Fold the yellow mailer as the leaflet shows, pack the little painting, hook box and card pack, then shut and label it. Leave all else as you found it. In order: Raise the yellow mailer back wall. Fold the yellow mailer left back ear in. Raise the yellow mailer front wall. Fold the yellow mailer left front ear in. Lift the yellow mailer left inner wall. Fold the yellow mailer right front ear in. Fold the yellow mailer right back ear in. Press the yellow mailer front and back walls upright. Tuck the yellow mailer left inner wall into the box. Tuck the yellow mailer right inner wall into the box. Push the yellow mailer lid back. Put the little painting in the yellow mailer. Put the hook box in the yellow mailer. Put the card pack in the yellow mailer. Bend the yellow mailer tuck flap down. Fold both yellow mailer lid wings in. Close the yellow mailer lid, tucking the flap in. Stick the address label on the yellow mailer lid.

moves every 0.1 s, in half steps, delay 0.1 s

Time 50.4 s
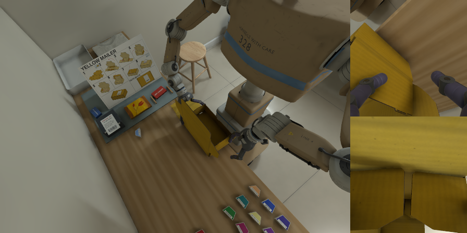C561 R503730374544564437582500557126t500412637i500585639e485652462 L541704315460592497497496400062t500540646i500462647e590615270

L483514549529458492500
L484524545533450490500
L486530541529450485500e472524522
L490536536525450480500i500494501e467522529
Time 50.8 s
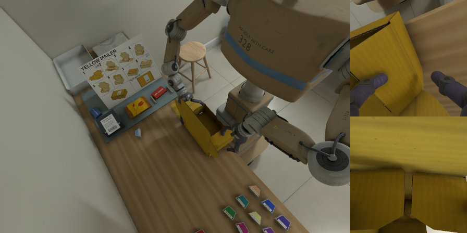C561 R503730374543564437582500557126t500412637i500585639e485652462 L537708325466594505526514405061t500540646i500462646e582619276

L489544531520454480500
L492548519507474487500
L495550506497490492500
L500550490489496493500
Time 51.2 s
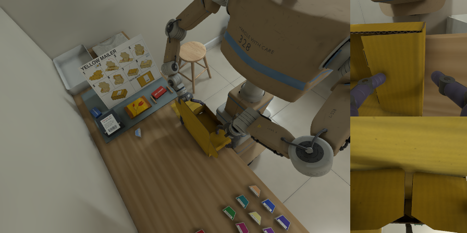C561 R503730374543564437582500557126t500412637i500585638e485652462 L535718330476597507552519417064t500540646i500459647e576625282

L505544484488498491500
L506524488i500501500
Li500503500
hold
